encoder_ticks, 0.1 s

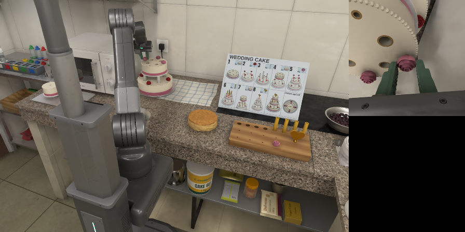R joints -29 51 51 -9 49 18, 765 288 204, 48 13 -87, -26 97 1, 27. Torso joints 484. Base. Camera -577 -417 743, 78 30 -54, 35 -94 -1
1718,2627,2633,1947,2601,2255,27,484,0,0,2048

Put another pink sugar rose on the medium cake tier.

1718,2628,2639,1946,2594,2256,22,484,0,0,2048
